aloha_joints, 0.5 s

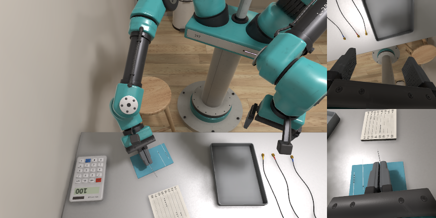R joints -3 69 52 44 35 91, 876 -66 41, 47 67 -57, 82 -57 0, 1. L joints -10 40 86 -23 59 23, 695 219 193, 0 0 -100, 0 -100 0, 94. Camera 1072 81 712, -50 -23 -84, -44 90 1
[-0.170, 0.707, 1.497, -0.403, 1.036, 0.394, 1.00, -0.060, 1.199, 0.901, 0.773, 0.617, 1.591, 0.01]

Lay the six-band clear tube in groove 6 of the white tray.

[-0.170, 0.707, 1.497, -0.403, 1.036, 0.393, 1.00, -0.176, 1.363, 0.617, 0.494, 0.499, 2.034, 0.05]
